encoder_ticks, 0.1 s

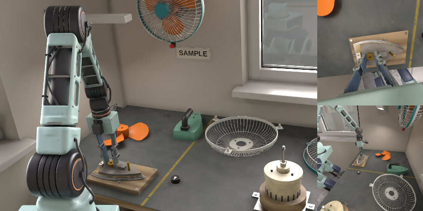R joints 5 30 10 114 -9 36 -155, 472 30 71, 1 -1 -100, -22 -98 1, 26. Torso joints 321. Camera -665 -384 793, 90 17 -41, 13 -98 -11
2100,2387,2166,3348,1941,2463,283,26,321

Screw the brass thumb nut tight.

2097,2387,2162,3350,1944,2460,297,18,321
